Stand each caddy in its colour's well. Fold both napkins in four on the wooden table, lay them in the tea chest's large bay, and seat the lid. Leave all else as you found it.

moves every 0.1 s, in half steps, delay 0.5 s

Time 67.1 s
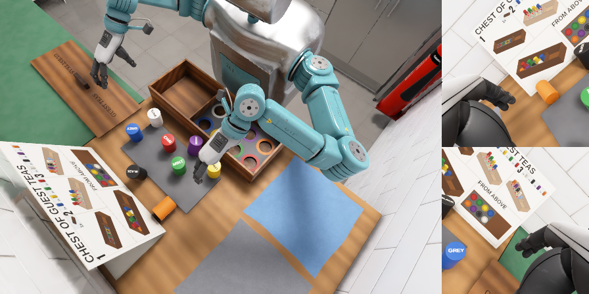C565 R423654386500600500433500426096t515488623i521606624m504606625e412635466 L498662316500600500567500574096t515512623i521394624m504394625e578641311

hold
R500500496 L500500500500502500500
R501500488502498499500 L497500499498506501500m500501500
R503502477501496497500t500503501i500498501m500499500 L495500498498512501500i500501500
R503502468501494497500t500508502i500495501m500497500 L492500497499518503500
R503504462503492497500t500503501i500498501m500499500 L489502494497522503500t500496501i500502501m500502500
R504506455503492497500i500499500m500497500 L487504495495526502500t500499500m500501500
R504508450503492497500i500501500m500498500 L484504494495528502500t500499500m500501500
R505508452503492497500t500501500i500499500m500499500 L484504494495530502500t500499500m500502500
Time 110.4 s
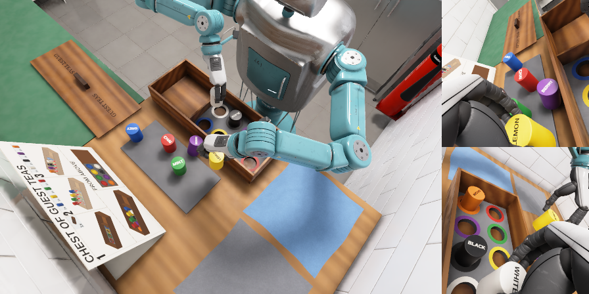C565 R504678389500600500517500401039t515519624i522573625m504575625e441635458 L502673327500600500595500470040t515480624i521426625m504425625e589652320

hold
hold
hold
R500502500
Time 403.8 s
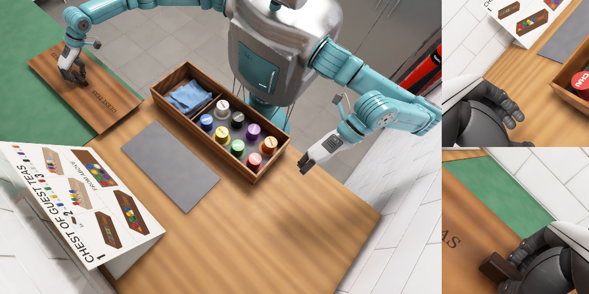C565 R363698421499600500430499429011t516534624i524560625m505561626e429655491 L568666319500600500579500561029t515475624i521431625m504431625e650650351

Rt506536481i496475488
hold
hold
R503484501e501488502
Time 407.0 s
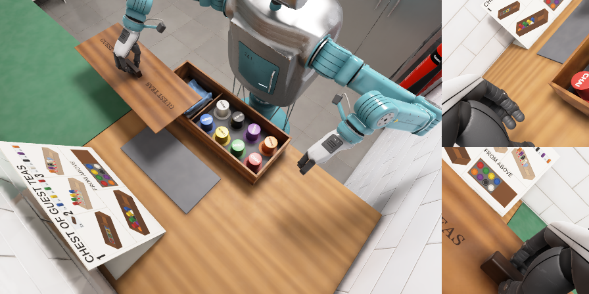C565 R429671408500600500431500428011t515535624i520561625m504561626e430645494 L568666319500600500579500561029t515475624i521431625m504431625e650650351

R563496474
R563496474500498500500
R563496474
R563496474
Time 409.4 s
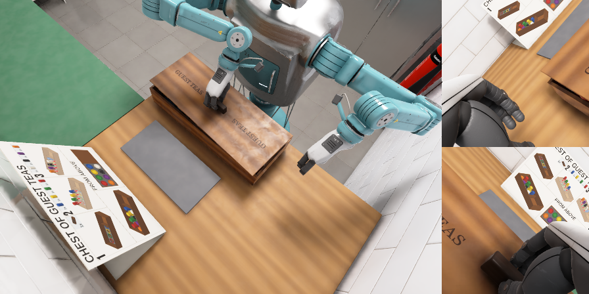C565 R502678377500600500433500426011t515534624i520561625m503561626e455624431 L568666319500600500579500561029t515475624i521431625m504431625e650650351

hold
R500498500
R500500500499498503500
hold
R503500501499498503500
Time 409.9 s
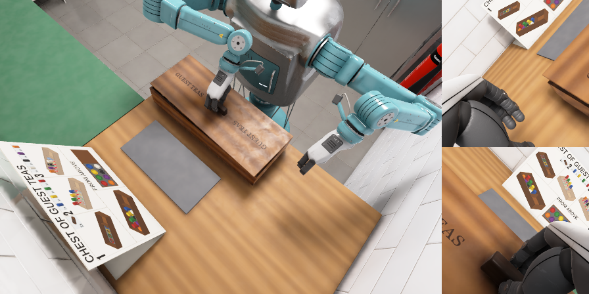C565 R502679377500600500433500426011t515534624i520561625m503561626e455624431 L568666319500600500579500561029t515475624i521431625m504431625e650650351

R501500502497498503500
R500500500497496503500
hold
R500498500499498503500
R501500502499498503500
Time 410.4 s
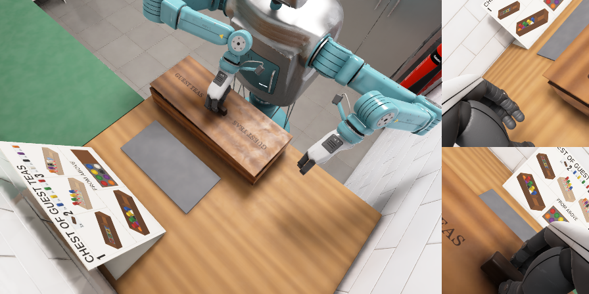C565 R502680376499600499434499425011t515534624i520561625m503561626e455624431 L568666319500600500579500561029t515475624i521431625m504431625e650650351

hold
hold
hold
hold
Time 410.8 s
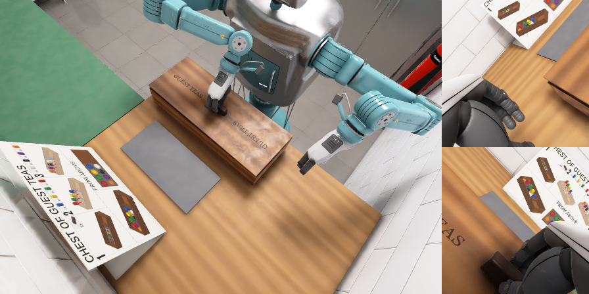C565 R502680376497600498435496424011t515534624i520561625m503561626e455624431 L568666319500600500579500561029t515475624i521431625m504431625e650650351

R502498499498500501500
R502500499
R500502500
R500502500
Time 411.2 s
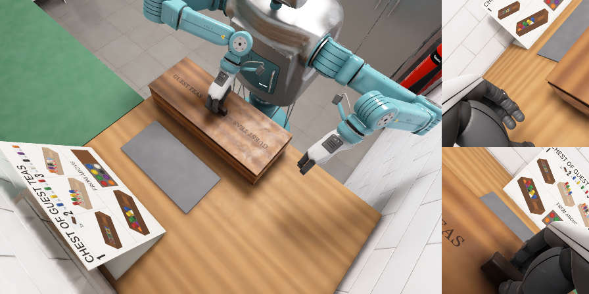C565 R502681377496600497436496423011t515534624i520561625m503561626e455625431 L568666319500600500579500561029t515475624i521431625m504431625e650650351

hold
hold
hold
hold
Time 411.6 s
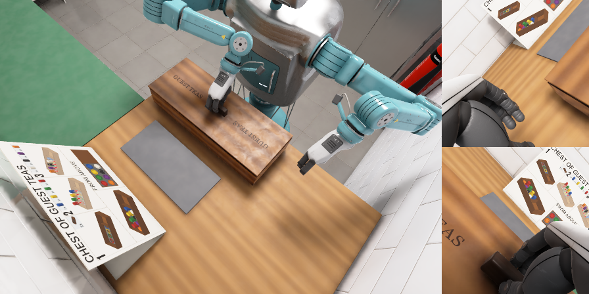C565 R502681376496600497436495423011t515534624i520561625m503561626e455625431 L568666319500600500579500561029t515475624i521431625m504431625e650650351

R500498500
R500500500
R500502500
hold
R501500502
R501500502
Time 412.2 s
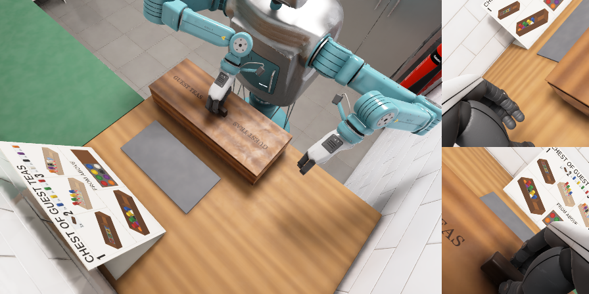C565 R502682376496600497436495423011t515534624i520561625m503561626e455625430 L568666319500600500579500561029t515475624i521431625m504431625e650650351

R500500500
R500500500
R500502500
hold
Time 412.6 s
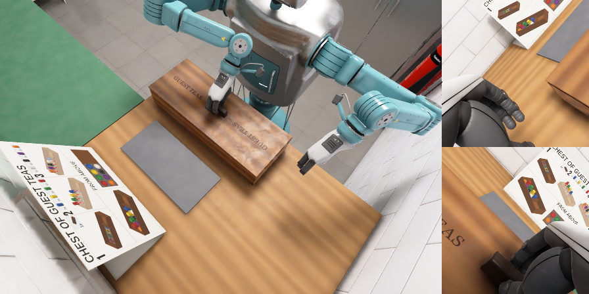C565 R502682376496600497436495423011t515534624i520561625m503561626e455625430 L568666319500600500579500561029t515475624i521431625m504431625e650650351

R500500500
R500500500
R500502500
R500496500
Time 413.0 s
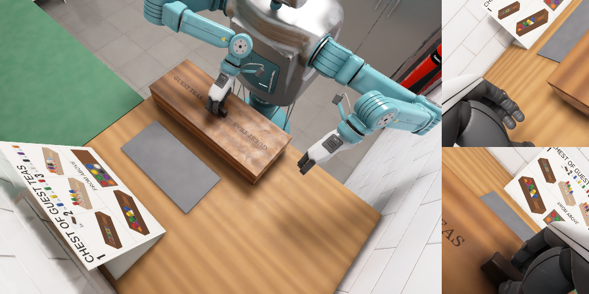C565 R502683377496600497436495423011t515534624i520561625m503561626e455626430 L568666319500600500579500561029t515475624i521431625m504431625e650650351

hold
hold
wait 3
R500498500
R499502498
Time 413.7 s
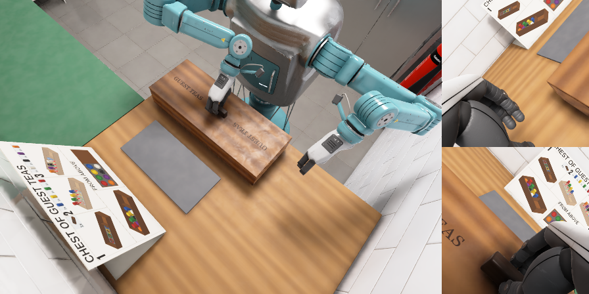C565 R502683376496600497436495423011t515534624i520561625m503561626e455626430 L568666319500600500579500561029t515475624i521431625m504431625e650650351

R499508498
R499510498
hold
R499510498501500502500
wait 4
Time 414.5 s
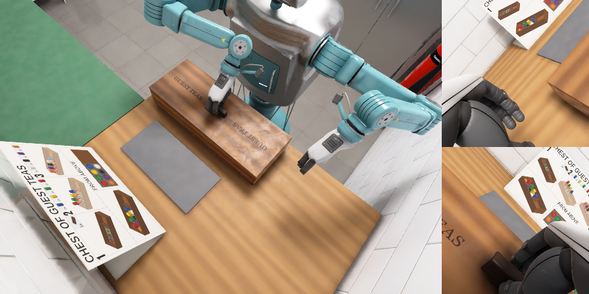C565 R502684376496600496436494424011t514534624i520560625m503560625e455626430 L568666319500600500579500561029t515475624i521431625m504431625e650650351

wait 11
R499516498
R499522498
R500526500
R500526500t506536482
R500526500
R500526500
R500528500
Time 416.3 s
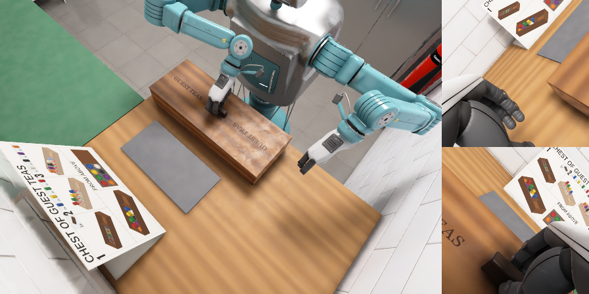C565 R502684376495600496436494424011t514534624i520560625m503560625e455627430 L568666319500600500579501561029t515475624i521431625m504431625e650650351

R500530500
hold
hold
hold
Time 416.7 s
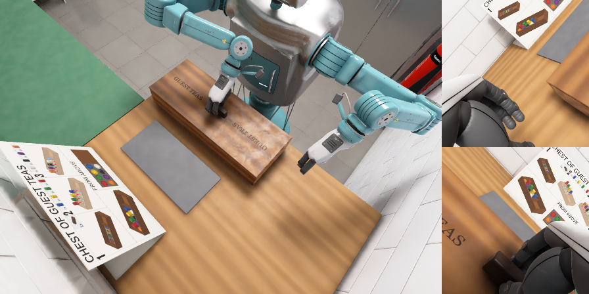C565 R502685376495600495436493424011t514534624i520560625m503560625e455627429 L568666319500600500579501561029t515475624i521431625m504431625e650650351

hold
hold
hold
hold
hold
hold
hold
R500532500
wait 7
R498528501
R498526501
R500522500
R500520500
R500516500
R500514500
hold
hold
R499498498500500500500
hold
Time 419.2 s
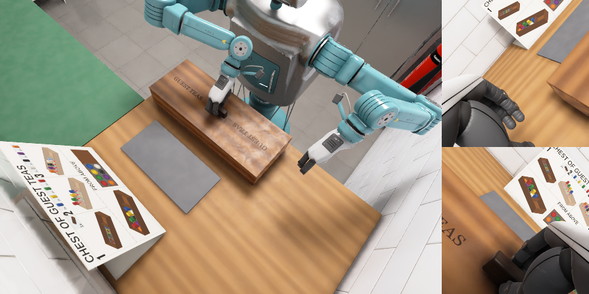C565 R502684376495600496436493424011t514533624i520560625m503560625e455627429 L568666319500600500579501561029t515475624i521431625m504431625e650650351

hold
hold
R500498500
hold
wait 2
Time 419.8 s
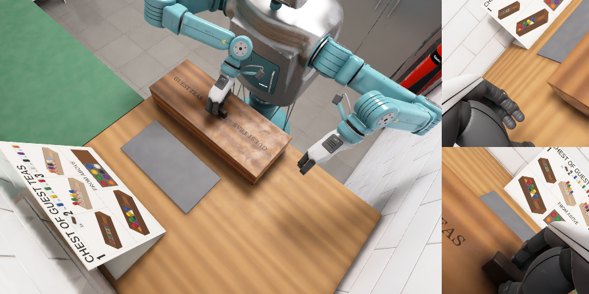C565 R502684376495600496436494424011t514533624i520560625m503560625e455627430 L568666319500600500579500561029t515475624i521431625m504431625e650650351

hold
R500504500t502520493i500487495m501493497
R501512502502500499500t499500500i500499500m500499500
R501516502t500499500i500501500m500501500
R499516503t500499500i500502500m500502500
Rt500498500i500502500m500502500
Rt500496500i500502499m500502499
Rt501493501i500504500m500504500
Rt501492501i500504500
Rt501491502i501502500m501502500
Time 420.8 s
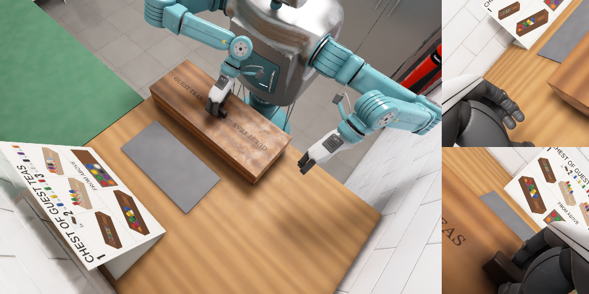C565 R502685376495600496436494424014t514532624i520562626m503562626e455628429 L568666319500600500579501561029t515475624i521431625m504431625e650650351

Rt501491502
Rt501485502i501504500m501505500
Rt501483502m500505500
Rt501482502
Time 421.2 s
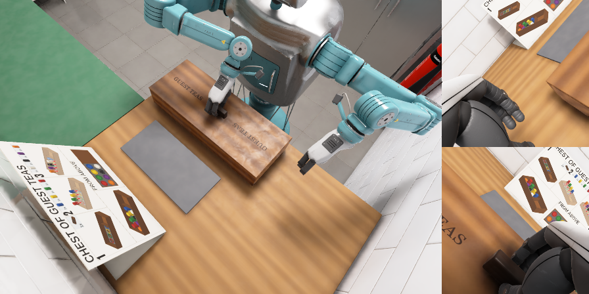C565 R502685376496600496436494424019t514532623i520566625m503566625e455628430 L568666319500600500579500561029t515475624i521431625m504431625e650650351

Rt501482502
R503512503t501479502i500505500m500505500
Rt501479501
Rt501480501
Rm500501500
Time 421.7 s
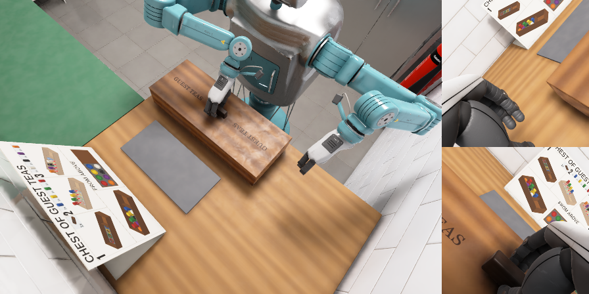C565 R502685376496600496436494424028t515528623i521570625m504570625e455628430 L568666319500600500579500561029t515475624i521431625m504431625e650650351

R502514505t501485500i500501500m500501500
hold
R502512504t500490500
Rt499493500
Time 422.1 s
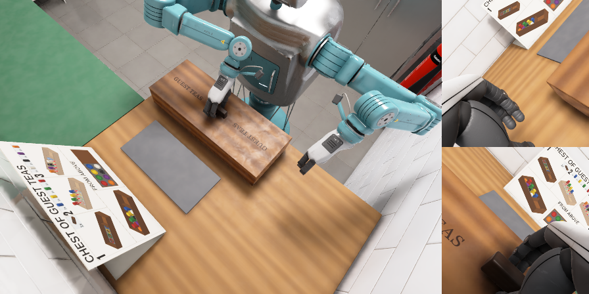C565 R502684376496600496436494424042t516518624i521575625m504575625e455628430 L568666319500600500579500561029t515475624i521431625m504431625e650650351

R502512504t499496500
Rt499499500
Rt499501501
Rt499498500i500499500
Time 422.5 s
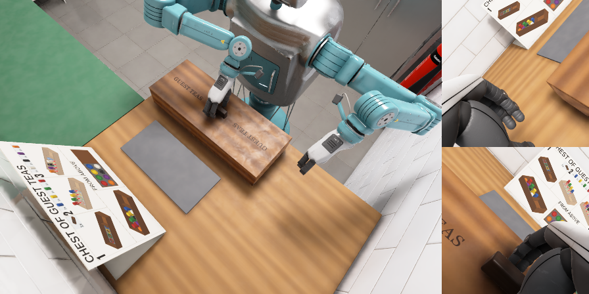C565 R502684376496600496436495424051t517510624i522576625m504576625e455628430 L568666319500600500579500561029t515475624i521431625m504431625e650650351

R501504502t499513499i499492499m500496499
R501496502t500525496i499487497m500494498
R498478501t501532494i499484496m500492498
R499460503t499497500i500509501m500505501
R491450508501500497500t499483503i501517503m500510502
R483444516504500494500t499486503i501511503m500503502
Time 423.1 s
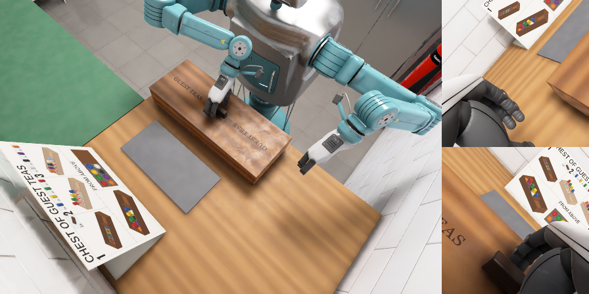C565 R502684376496600497436495424052t516509625i521575625m504576625e455628430 L568666319500600500579500561029t515475624i521431625m504431625e650650351

R476450524507500495500t500491501i500506501m500503501
R471462528505502496500t500499500i500499500m500499500
R467474530t500494500i500505500m500506500e476488539
R466480532t500501500i500499500m500500499e476488541
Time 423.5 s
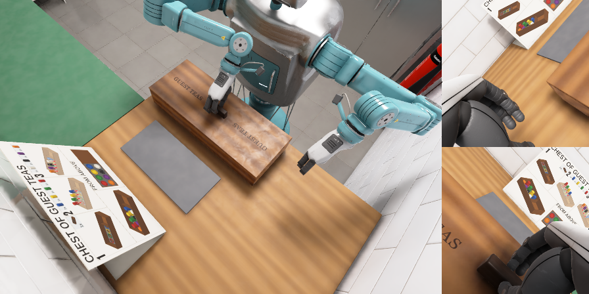C565 R502678377496600497436495423029t516527623i521569624m504573624e454624432 L568666319500600500579500561029t515475624i521431625m504431625e650650351

R467482534t500496500i500505500m500505500
R464484533t500499500i500501500m500501500
R461486535t500496500i500504500m500504500
R458488538500502500500t500499500i500501500m500501500
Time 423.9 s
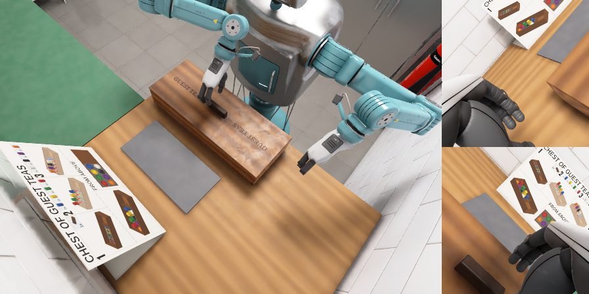C565 R496669382499600500435499424047t515515625i521578626m504577626e449621440 L568666319500600500579500561029t515475624i521431625m504431625e650650351

R457488541t500498500i500502500m500503500
R455490542
R453492542503502501500
R450494546t500499500e477506571
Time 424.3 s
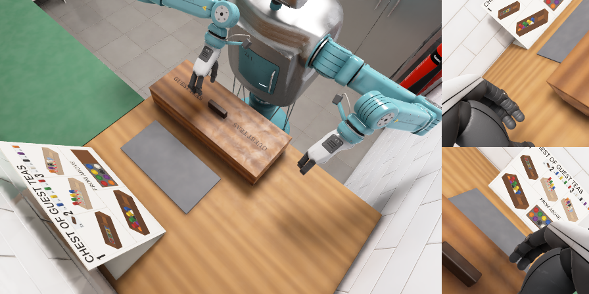C565 R489665389500600500435499424054t515512625i521581626m504581626e443620450 L568666319500600500579500561029t515475624i521431625m504431625e650650351

R447494549500502500500
R446494550
R450498546
R458498538
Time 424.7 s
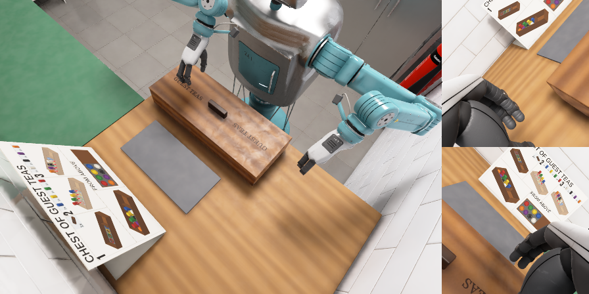C565 R479663398500600499434499425058t515511625i521583626m504584626e437622462 L568666319500600500579500561029t515475624i521431625m504431625e650650351

R467500530503502501500
R477500521
R487500510
hold
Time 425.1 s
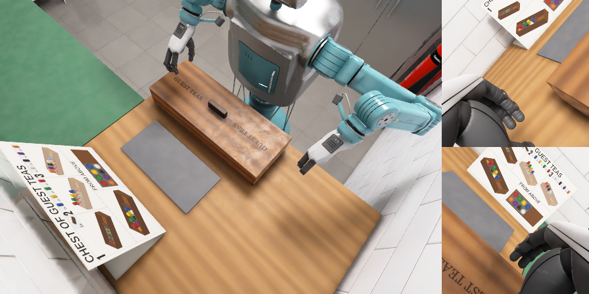C565 R468661408499600499433499425059t515510625i521583626m504584626e433626480 L568666319500600500579500561029t515475624i521431625m504431625e650650351

hold
R500500500
hold
hold
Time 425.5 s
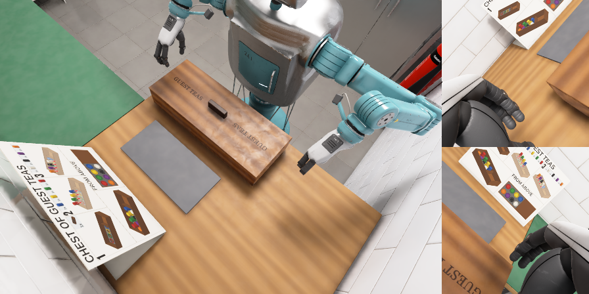C565 R462661414499600500433500426059t515510625i521583626m504584626e432629487 L568666319500600500579500561029t515475624i521431625m504431625e650650351

hold
hold
hold
hold
